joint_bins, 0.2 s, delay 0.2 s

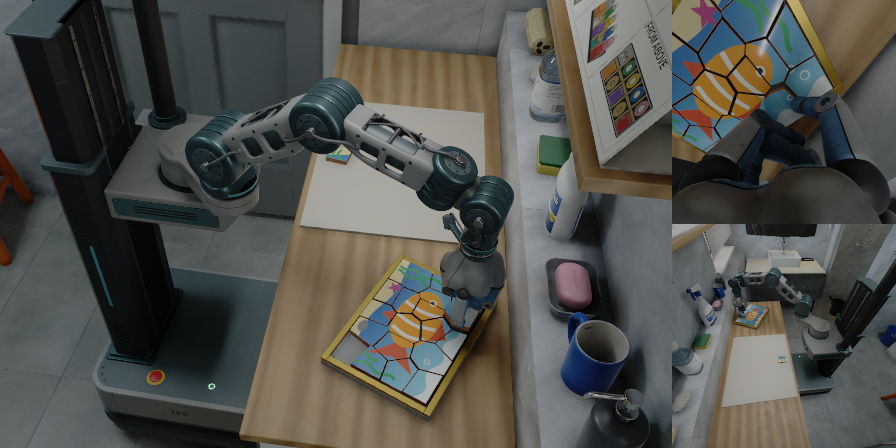R joints 44 -25 47 64 -4 69 -1, 652 -272 67, 1 2 -100, 96 -26 1, 0, tips 0 22 127, 25 0 160, 0 -18 94, -25 0 159. Torso joints 513. Base. Camera 536 -1071 1047, -11 70 -71, 99 17 2

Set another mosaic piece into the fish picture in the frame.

128 128 131 129 128 125 127 0 128 128 128 128 128 128 128 128 128 128 128 128 128 128 128 128
